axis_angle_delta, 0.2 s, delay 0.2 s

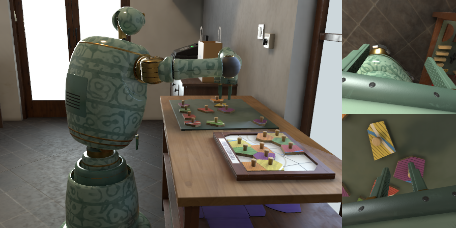R 571 -291 873, -1 -1 -100, 36 -93 0, 36. L 348 255 491, -1 0 -100, 65 -76 0, 110. Base. Camera -758 -1239 1243, 68 68 -28, 71 -70 2

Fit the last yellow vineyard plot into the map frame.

right position: 4.0 4.6 -1.0; rotation: 0.06 -0.14 0.99 6.0
left position: 0.0 0.0 0.0
base: 0.0 0.0 0.0
